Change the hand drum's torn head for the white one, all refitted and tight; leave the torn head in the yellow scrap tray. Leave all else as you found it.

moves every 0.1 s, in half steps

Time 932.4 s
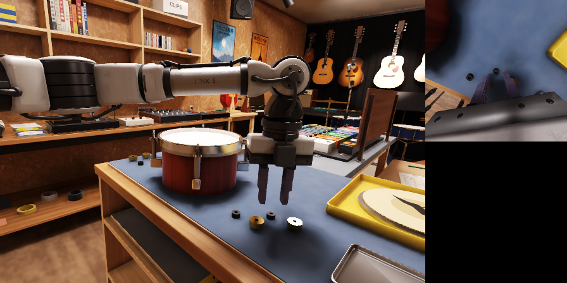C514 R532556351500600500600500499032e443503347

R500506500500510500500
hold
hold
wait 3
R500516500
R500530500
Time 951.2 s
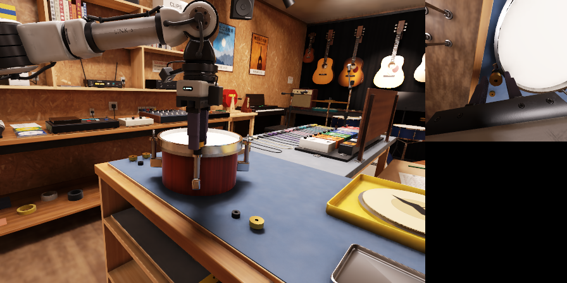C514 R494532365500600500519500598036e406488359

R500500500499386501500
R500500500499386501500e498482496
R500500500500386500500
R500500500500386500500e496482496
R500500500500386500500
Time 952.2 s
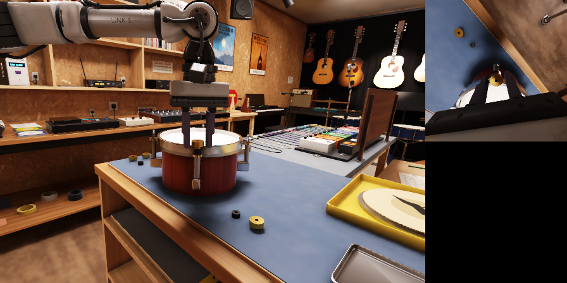C514 R494532365500600500407500463036e405478357

R500500500500392500465
R500500500500432500500
hold
R500500500
hold
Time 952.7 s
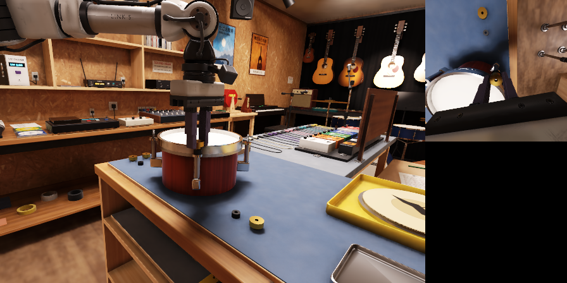C514 R494532365500600500437500422026e405476356

hold
R500500500500508500500
R500500500501550499500e499504501
R500500500501594499500
R500500500501616499500e499522507
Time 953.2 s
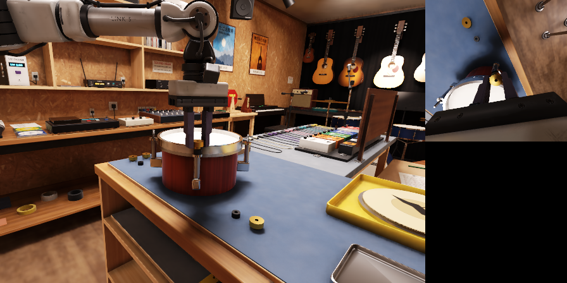C514 R494532365500600500409500459026e404478356

R501500499501620499500
R501500499501620499500e500518506
R500500500501620499500
R500500500501620499500e502516504
R500500500500620500500
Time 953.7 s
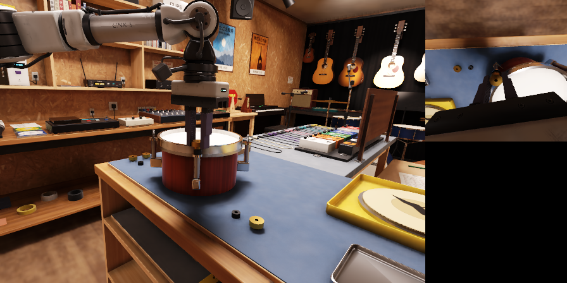C514 R494532365500600500417500556026e405483358

R500500500500620500500e502520504
R500500500500620500500e500514503
R500500500500620500500
R500500500500620500500e500516503
R500500500499620499500
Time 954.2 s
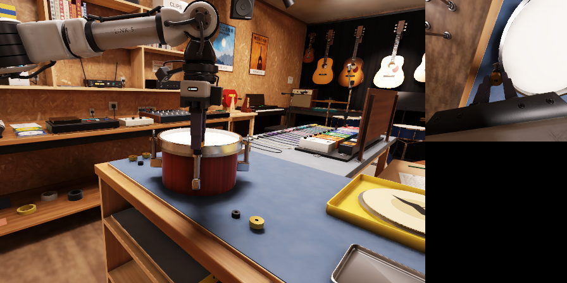C514 R494532365500600500526500597025e406488359

R500500500499620499500e501508501
R500500500501620499500
R499500501501620499500e503514503
R499500501500620500500e501510501
R499500501501620499500
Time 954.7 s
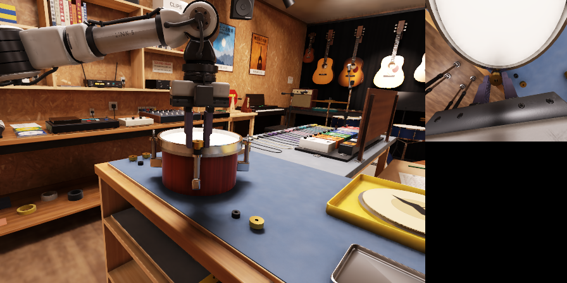C514 R494532365500600500598501518025e406491359

R501500501501620499500e501510501
R501500501501620499500
R501500501501620499500e500504500
R501500501501612499500
R501500501500570500500
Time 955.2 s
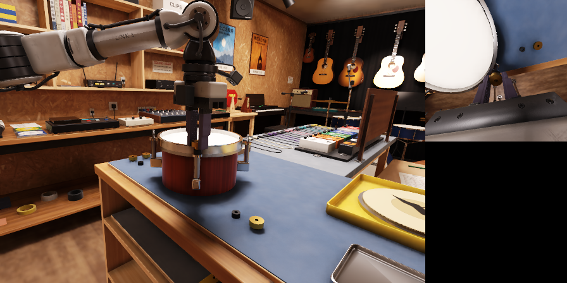C514 R494532365500600500569501428025e407493360

hold
hold
R501500501501500499500
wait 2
R501500501500498500510
hold
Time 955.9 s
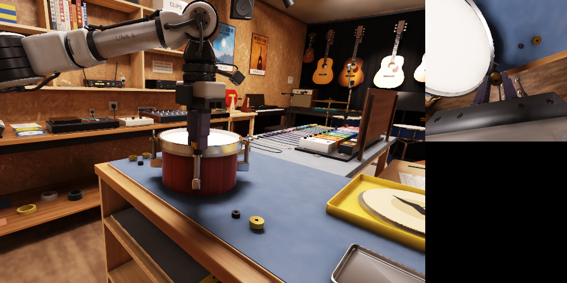C514 R494532365499600500561500421025e407494360

hold
hold
hold
hold
R500500500500492500500e493486499
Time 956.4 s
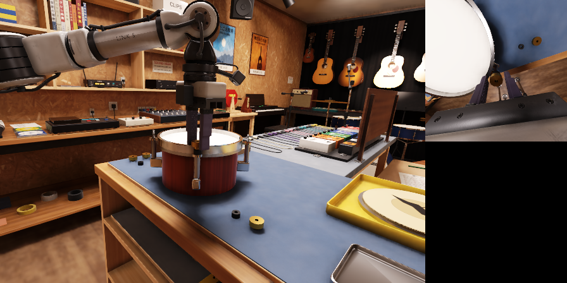C514 R494532365499600500561501421035e407494360

R500500500500452500500e490464496
R499500499500410500500e493466496
R499500499500390500500
R500500500500386500500e497486497
R500500500500386500500
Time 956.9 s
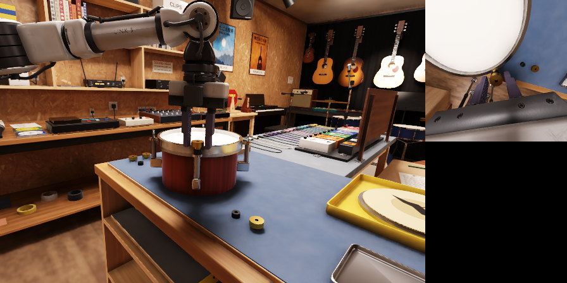C514 R494532365500600500599500486035e406487359

R500498500500386500500e497484497
R500500500499386499500
R500500500500386500500e498482496
R500500500499386501500
R500498500500386500500e498480496
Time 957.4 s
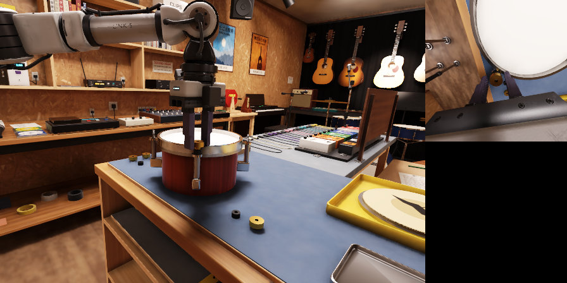C514 R494532365500600500560500580035e405483358

R500500500500386500500
R500500500500386500500
R500500500499386499500
R500500500497386500500e498486496
R500500500499386501500
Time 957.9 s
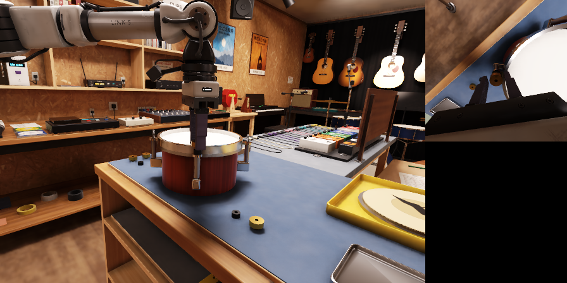C514 R494532365500600500458501591035e404480357

R500500500500386500500e501478493
R500500500500386500500
R499498501499386501500e501478493
R500500500500386500500
R500500500500386500500e499496499
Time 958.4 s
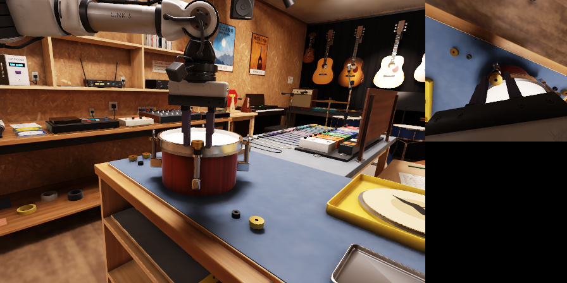C514 R494532365500600500400500507035e405474355

R500500500500386500500e502512504
R500500500500394500465
R500500500500434500500
R500500500500476500500
R500500500
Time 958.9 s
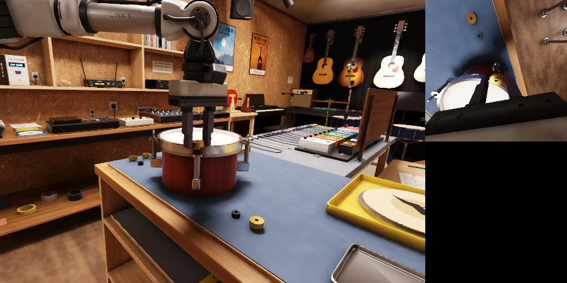C514 R494532365500600501421500439035e405475356

hold
hold
R500500500500508500500
R500500500500550500500
R500500500500596500500e499520507
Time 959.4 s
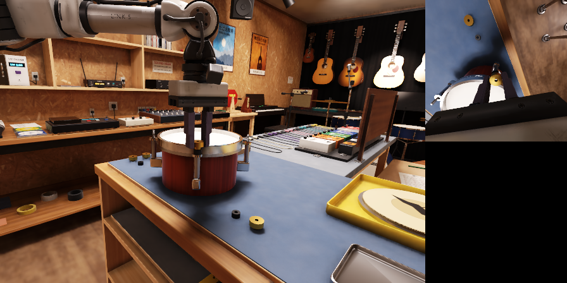C514 R494532365500600501412500452025e405476356

R500500500500616500500
R500500500500618500500e500522506
R500500500500620500500
R500500500500620500500e502516504
R500500500500620500500
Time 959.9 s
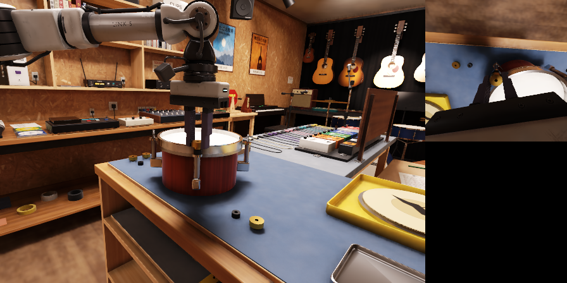C514 R494532365500600500418500557025e405482358

R500500500500620500500e502518504
R500500500500620500500
R500500500500620500500e500516503
R500500500500620500500
R500500500499620499500e500514503
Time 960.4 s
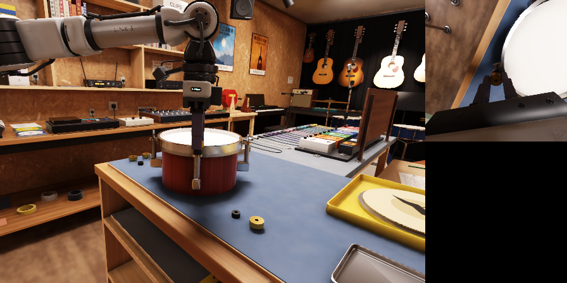C514 R494532365499600500516500599025e406487359

R500500500500620497500
R500500500501620499500e499508501
R500500500500620500500
R500500500500620500500e501510501
R500500500501620499500
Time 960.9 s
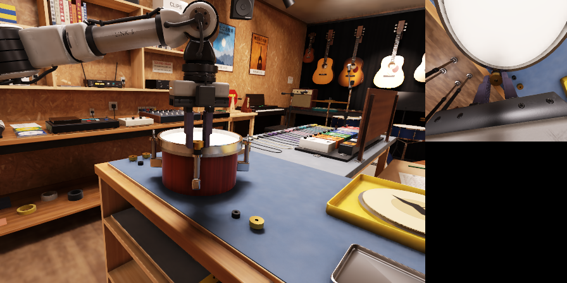C514 R494532365500600500596501528025e406490359

R500500500501620499500e501508501
R500500500501620499500
R500500500501620499500e501510501
R500500500501620499500
R500500500500612500500e500504500
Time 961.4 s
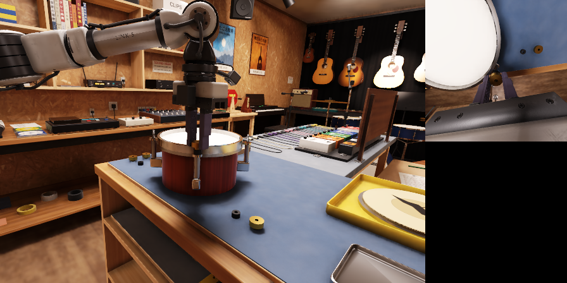C514 R494532365500600501567501426025e407493360

R500500500500570500500
R500500500500526500500
hold
hold
R500500500500498500510
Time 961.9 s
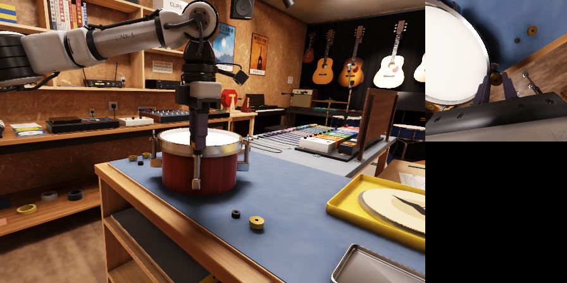C514 R494532365500600500541501409025e407493360

hold
hold
hold
hold
hold
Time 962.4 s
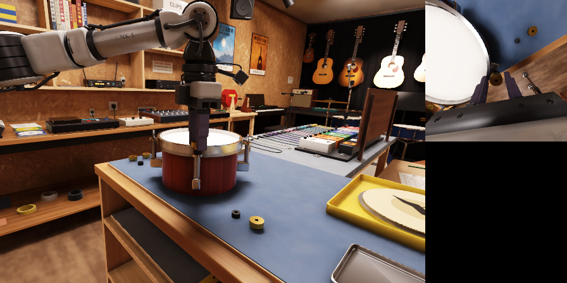C514 R494532365500600500541501409035e407493360

R500500500500494500500
R500500500500454500500
R500500500500410500500e500496500
R500500500499392499500e500490500
R500500500499388499500
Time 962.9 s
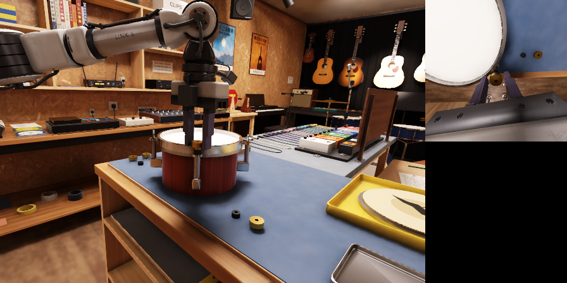C514 R494532365500600500583500444035e406493360

R500500500499388501500e499492499
R500500500499388501500
R500498500500388500500e499488499
R500500500500386500500
R500500500500386500500e497482497
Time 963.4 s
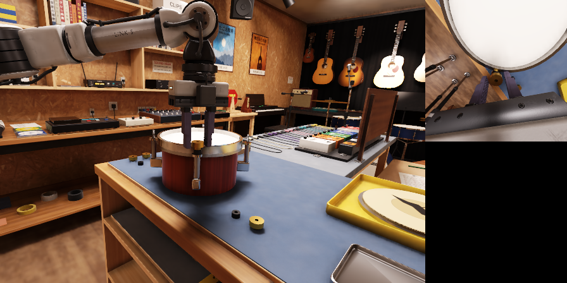C514 R494532365500600500584500554035e406490359

R500500500499388501500
R500498500500388500500
R500500500500388500500e499488499
R500502500500388500500
R500500500499388501500e498482496
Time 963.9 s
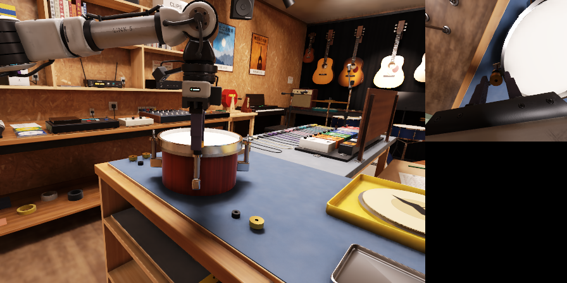C514 R494532365500600500495500600035e405487359

R500500500497386500500
R500500500500386500500e497486497
R500500500500388500500e500484497
R500500500500388500500e498480496
R499500501499388501500
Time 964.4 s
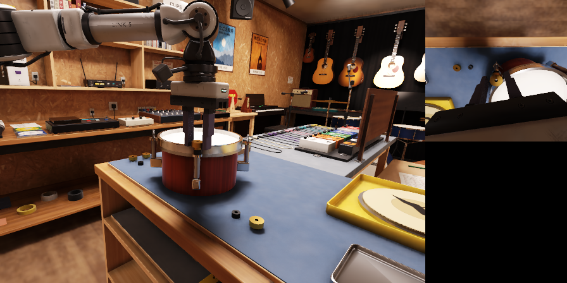C514 R494532365500600500410500544035e405482358

R500500500500388500500e497480494
R500500500500388500500
R500500500500386500500e498478493
R500500500499386499500
R500500500499396499500e498478493
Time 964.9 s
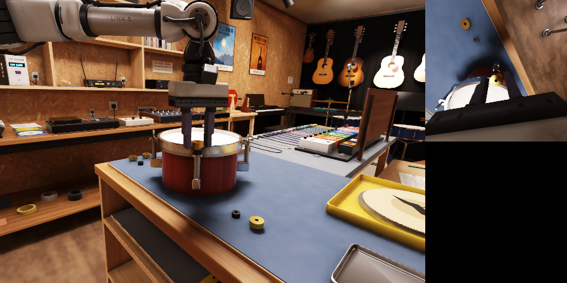C514 R494532365500600500417500444035e404477356

R500500500500436500500
R500500500500476500500
R500500500
hold
R500500500500494500500
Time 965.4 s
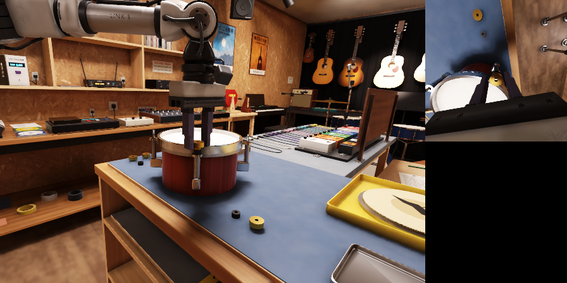C514 R494532365501600500429501429035e404475356

R500500500499454501500
R500500500499420501465e504480493
R500500500500438500500
hold
R500500500500496500500
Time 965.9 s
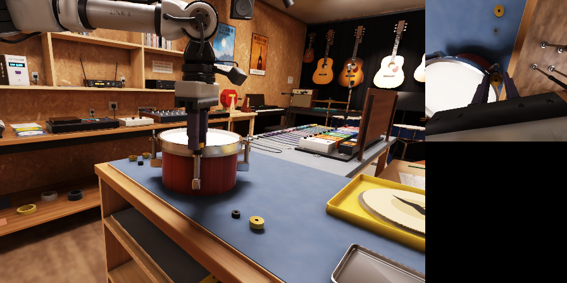C514 R494532365500600500464500407026e405472355

hold
hold
R500500500500508500500
R500500500500548500500
R500500500500592500500e499520507
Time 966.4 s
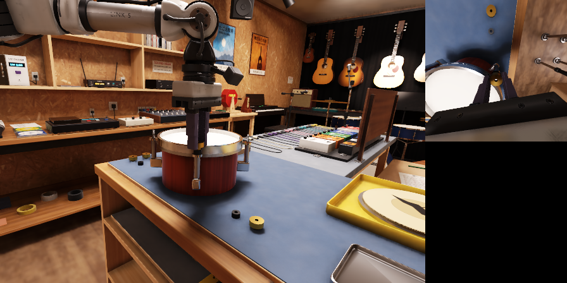C514 R494532365500600500451500413025e405474355

R500500500500612500500
R500500500501614499500e500522508
R500500500501614499500
R500500500501614499500e500520506
R500500500500616500500
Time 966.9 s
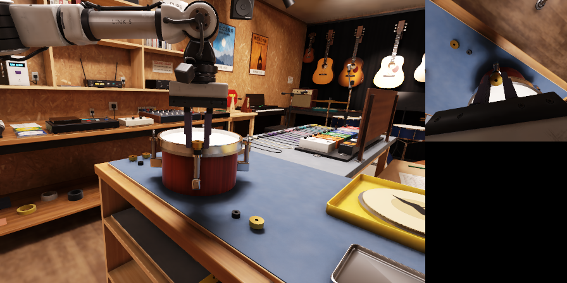C514 R494532365500600500400500500025e405480357

R500500500500616500500e499518504
R500500500501614499500
R500500500501614499500e499516504
R500500500500616500500
R500500500500616500500e500514503
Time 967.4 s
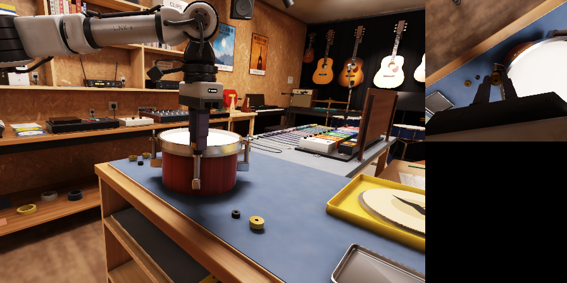C514 R494532365500600500463500593025e405485358

R500500500500614500500
R500500500500614500500e500514503
R500500500500616500500
R500500500500616500500e501510501
R500500500500614500500
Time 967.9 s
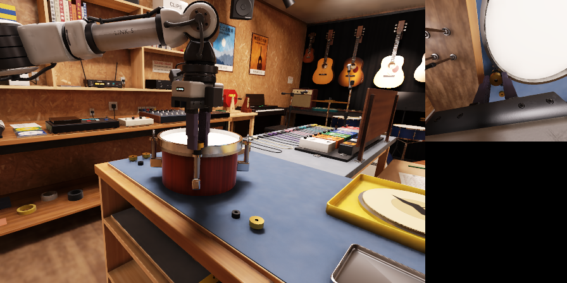C514 R494532365500600500556500583025e406489359

R500500500500614500500e501510501
R500500500500616500500
R500500500500608500500e499510501
R500500500499566499500
R500500500499524499500
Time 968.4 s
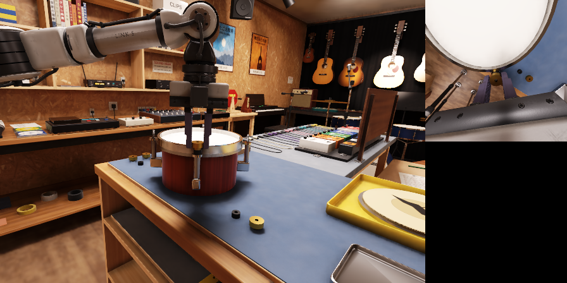C514 R494532365499600500600501505024e406491359

hold
hold
R500500500501550499500e500500500
R500500500501592499500
R500500500500568500500
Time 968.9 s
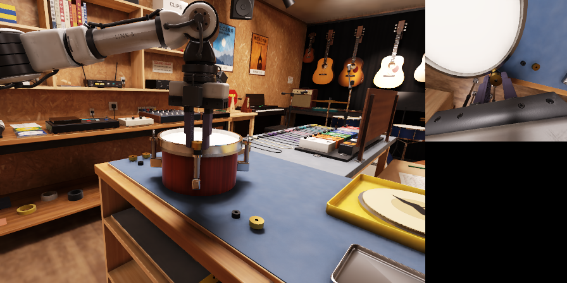C514 R494532365500600500594500465024e406492359

R500500500500526500500
hold
hold
R500500500500530500500
R500500500500552500500e500500500
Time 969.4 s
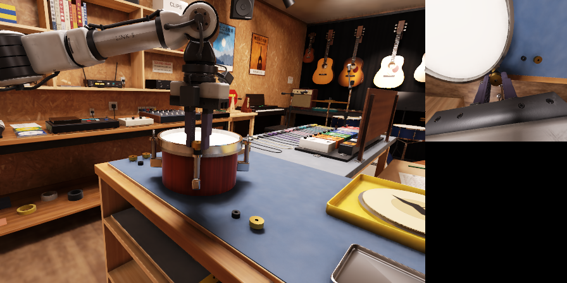C514 R494532365499600500586500449024e407493360

R500500500500538500500
R500500500500516500500
hold
hold
R500500500500504500512
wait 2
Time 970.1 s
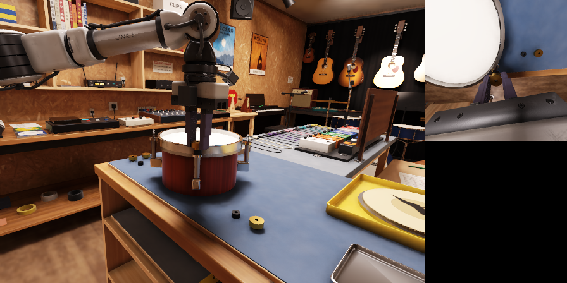C514 R494532365499600500580500440024e407493360

hold
hold
hold
hold
hold
R500488500e499488499
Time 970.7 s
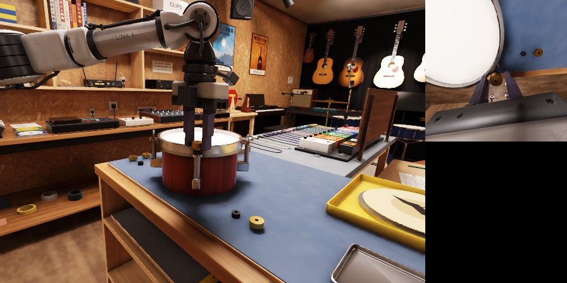C514 R494532365499600500580500439036e407493360

R499476501500496500500e496470496
R489472512500482500500e488460495
R478474524500464500500e477464495
R466480540500440500500e469478499
R454488553500420500500e459486500
